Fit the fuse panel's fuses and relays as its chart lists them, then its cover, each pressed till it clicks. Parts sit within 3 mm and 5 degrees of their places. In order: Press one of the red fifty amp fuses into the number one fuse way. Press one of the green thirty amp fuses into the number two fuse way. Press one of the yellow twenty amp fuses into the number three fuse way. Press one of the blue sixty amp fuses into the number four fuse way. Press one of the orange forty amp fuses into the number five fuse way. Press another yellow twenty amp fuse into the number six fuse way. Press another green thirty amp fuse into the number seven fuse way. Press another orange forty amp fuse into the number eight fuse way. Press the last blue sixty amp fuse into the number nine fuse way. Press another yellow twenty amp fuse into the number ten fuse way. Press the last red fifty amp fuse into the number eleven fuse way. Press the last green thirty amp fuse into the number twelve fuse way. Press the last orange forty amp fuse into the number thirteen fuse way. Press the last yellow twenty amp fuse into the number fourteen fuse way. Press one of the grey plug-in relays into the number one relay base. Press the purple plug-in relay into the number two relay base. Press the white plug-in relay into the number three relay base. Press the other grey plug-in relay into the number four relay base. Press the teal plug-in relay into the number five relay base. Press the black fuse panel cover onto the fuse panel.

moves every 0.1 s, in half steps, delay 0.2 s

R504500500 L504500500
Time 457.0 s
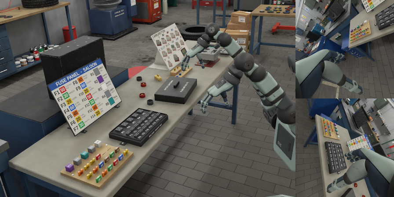C527 R548650625500600499401500486081t513490603i518589604m503590605r489590602e623657626 L557651521500600500599500515080t513510603i518411604m503411605r489410602e630662525

hold
Le510490505
Le521478509
Re510484501 L504500500e525474509
R502500500e512482501 Le524472507
Re514478503 Le524470507
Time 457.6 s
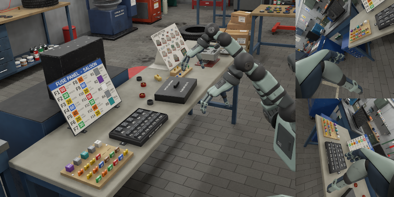C527 R548650625500600499401500486081t513490603i518589604m503590605r489590602e625655626 L557651521500600500599500515080t513510603i518411604m503411605r489410602e633660526

Re516472505 Le526466504
Re518470507 Le526464502
Re519466511 L504500500e526462500
Re519464515 Le524460497
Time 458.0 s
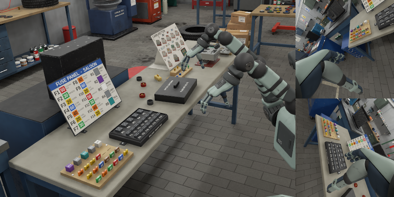C527 R548650625500600499401500486081t513490603i518589604m503590605r489590602e628650627 L557651521500600500599500515080t513510603i518411604m503411605r489410602e639653527

Re517462517 Le524458495
Re515462519 Le522456493
Re515460523 Le519456491
R502500500e514460527 L502500498e519454489
